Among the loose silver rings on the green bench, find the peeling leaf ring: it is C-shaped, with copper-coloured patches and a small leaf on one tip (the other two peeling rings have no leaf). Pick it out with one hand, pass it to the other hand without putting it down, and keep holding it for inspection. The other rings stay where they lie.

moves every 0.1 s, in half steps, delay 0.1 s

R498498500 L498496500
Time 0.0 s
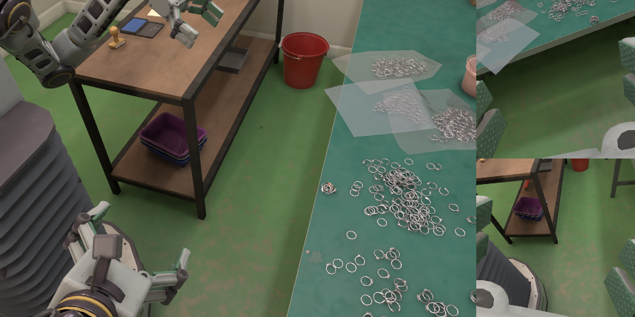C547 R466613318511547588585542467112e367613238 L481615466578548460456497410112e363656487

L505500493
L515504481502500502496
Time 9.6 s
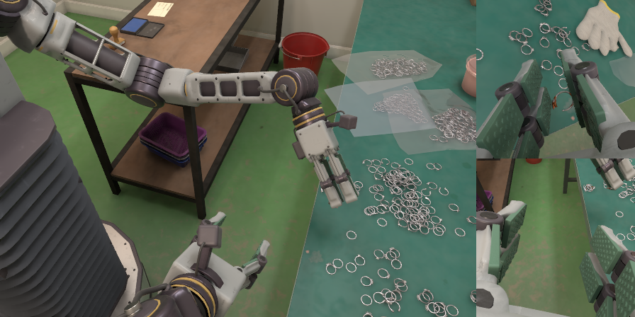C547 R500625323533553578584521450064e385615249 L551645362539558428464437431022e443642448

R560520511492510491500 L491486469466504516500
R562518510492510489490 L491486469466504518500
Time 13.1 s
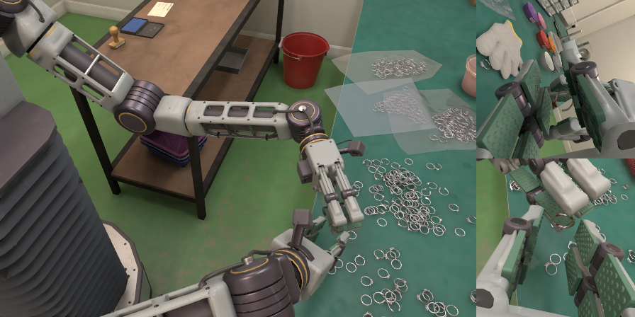C547 R538641335555553564576500435034e407616274 L547638344520510402489401488022e440646429

hold
hold
R498498500500500500497
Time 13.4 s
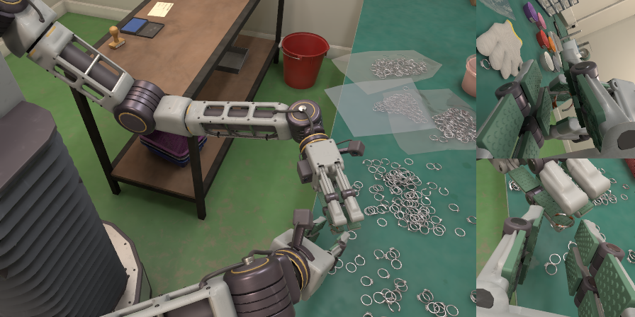C547 R538642335555553564576500435034e407616274 L547638344520510402489401488022e440646429

R498500500
R498498500500500500492
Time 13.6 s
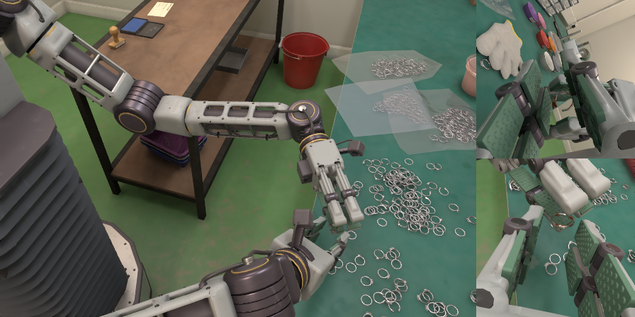C547 R538642335555553564576500435032e407616274 L547638344520510402489401488022e440646429

hold
hold
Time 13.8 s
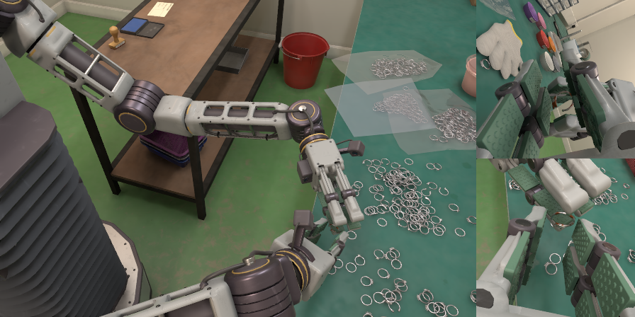C547 R538642335555553564576500435024e407616275 L547638344520510402489401488022e440646429

R498496500500500498493
hold
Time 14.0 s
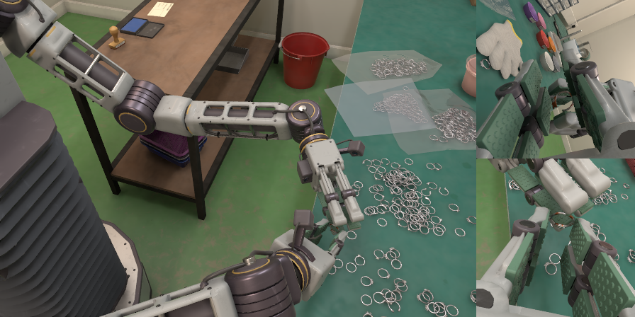C547 R538642335555553564576500435024e407616275 L547638344520510402489401488022e440646429

R496496501500500500500
hold
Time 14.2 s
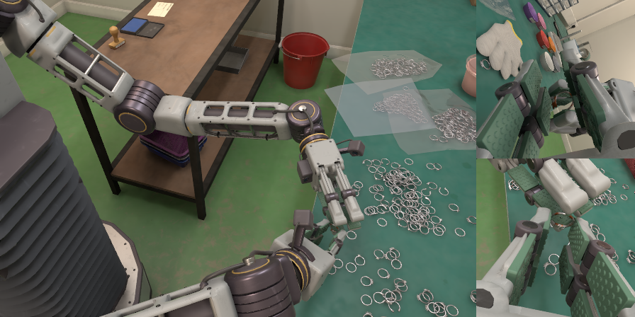C547 R538642335555553564576500435020e407616275 L547638344520510402489401488022e440646429

R496496501500500500494
hold
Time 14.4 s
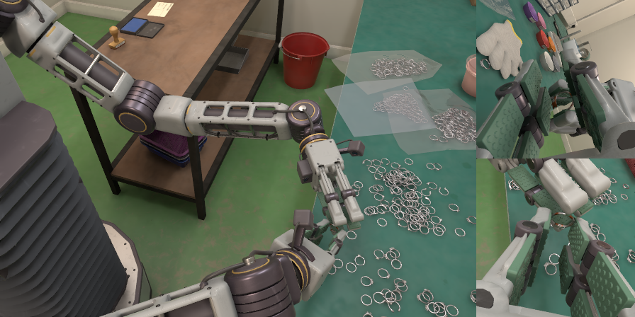C547 R538642335555553564576500435020e407616275 L547638344520510402489401488022e440646429

hold
L498496498500498500512
hold
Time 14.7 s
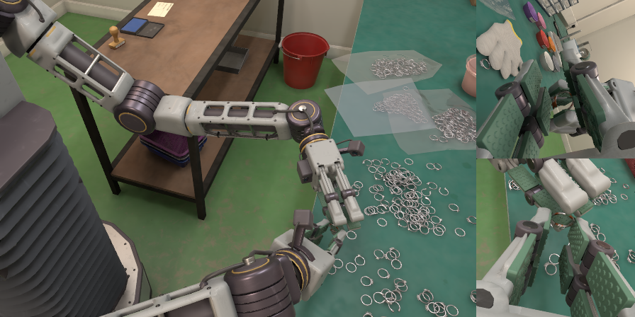C547 R538642335555553564576500435020e407616275 L547638344520510402489401488022e440646429

L496496499500500500500
R498496498
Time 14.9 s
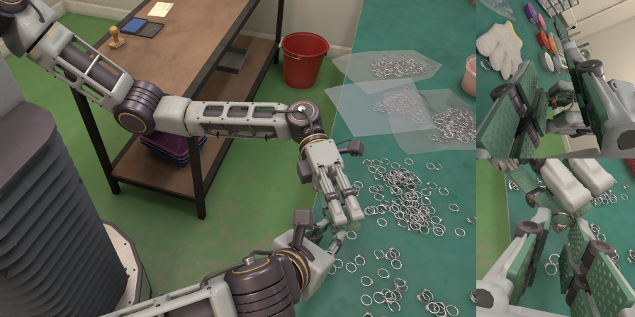C547 R538642335555553564576500435020e407616275 L547638344520510403489401488034e439646429

L498496502
L501496506
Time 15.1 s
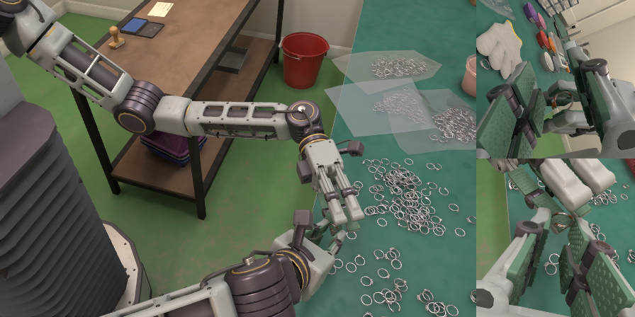C547 R538642335555553564576500435020e407616275 L547638344520510403489401488034e439646429

L505494517500500500506e508492497
L507492533e509490503
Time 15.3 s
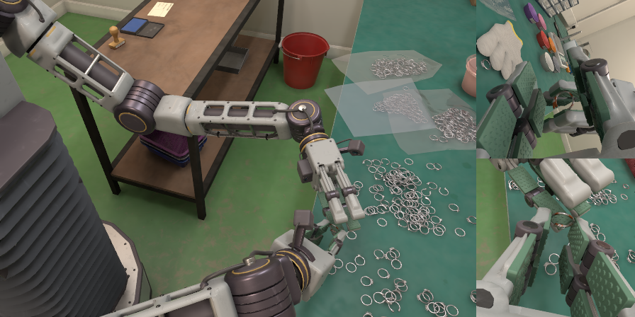C547 R538642335555553564576500435020e407616275 L548638344520510403489401488035e440646429

L508488551500500500515e509492517
L505484568e507496529
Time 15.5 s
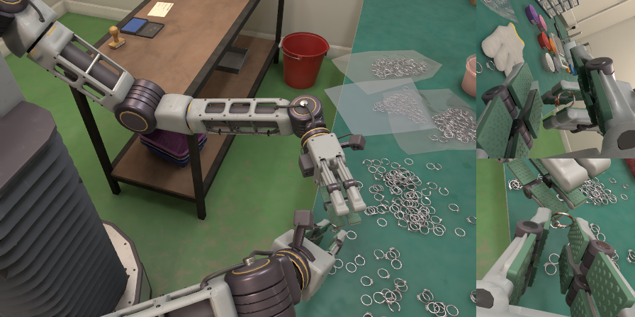C547 R538642335555553564576500435020e407616275 L549637349520510403489401488043e440646430

R496498501 L499480581500500500519e502500538
L493472586e499500543
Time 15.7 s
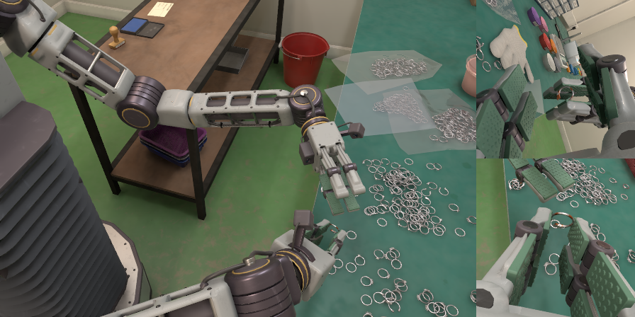C547 R538642335555553564576500435020e407616275 L549636357520510403489401488056e440646433

L492472576500500500511e500500536
L490480554
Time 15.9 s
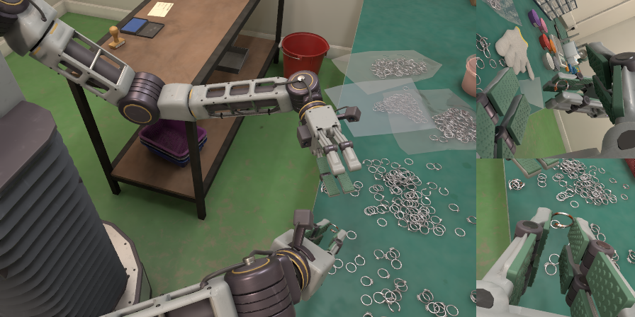C547 R538642335555553564576500435020e407616275 L549633366520510403489401488070e439647438

L492486528
L496490511
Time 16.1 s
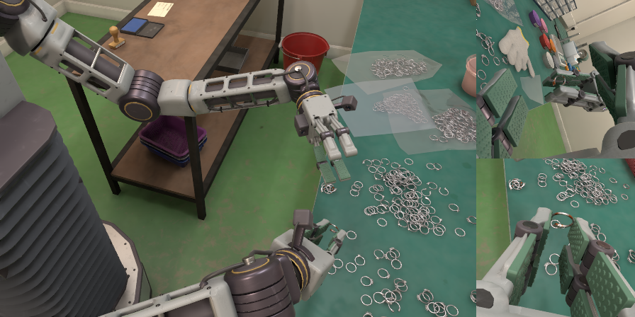C547 R538642335555553564576500435020e407616275 L548631371520510403490401488073e438648442

hold
hold
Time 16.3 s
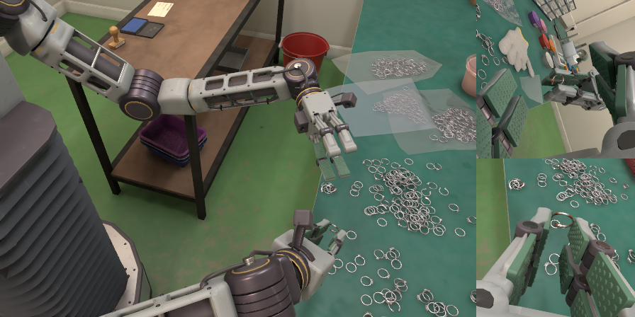C547 R538642335555553564576500435020e407616275 L548631372520510403490401488073e438648442

L498496498
hold
L497496496
hold
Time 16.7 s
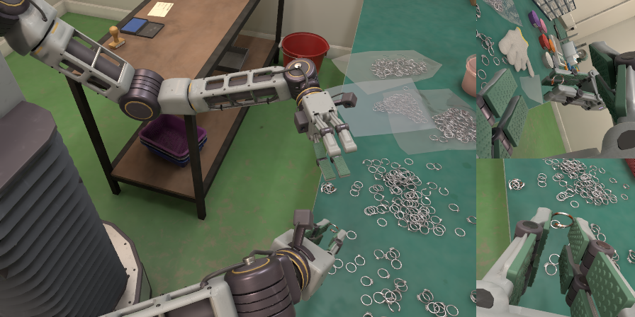C547 R538642335555553564576500435020e407616275 L548631372520510403490401488073e438648442

hold
hold
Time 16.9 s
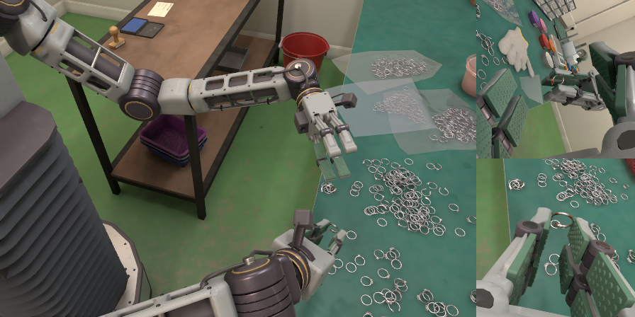C547 R538642335555553564576500435020e407616275 L548631372520510403490401488073e438647442

hold
hold
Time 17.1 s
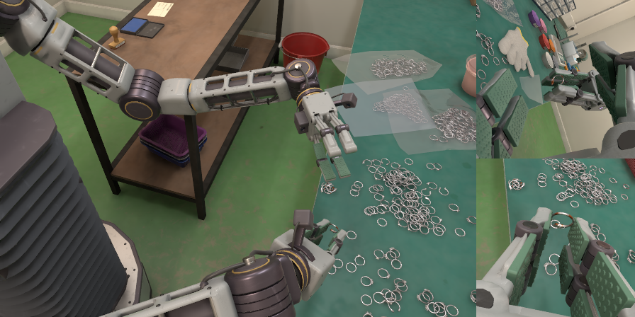C547 R538642335555553564576500435020e407616275 L548631372520510403490401488073e438647442

hold
hold
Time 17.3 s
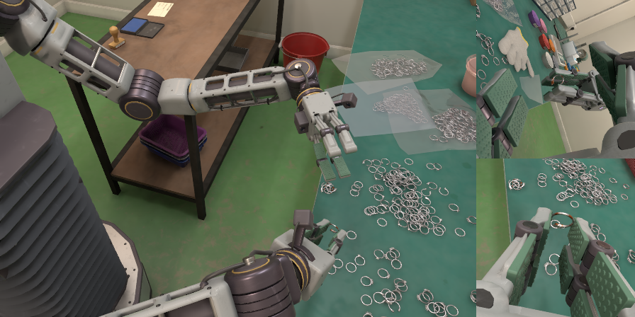C547 R538642335555553564576500435020e407616275 L548631372520510403490401488073e438647442

hold
hold
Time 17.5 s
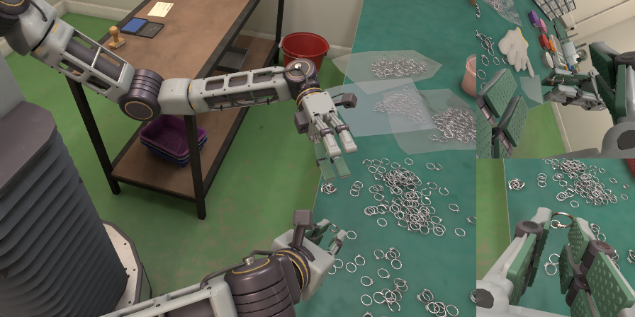C547 R538642335555553564576500435020e407616275 L548631372520510403490401488073e438647442

done
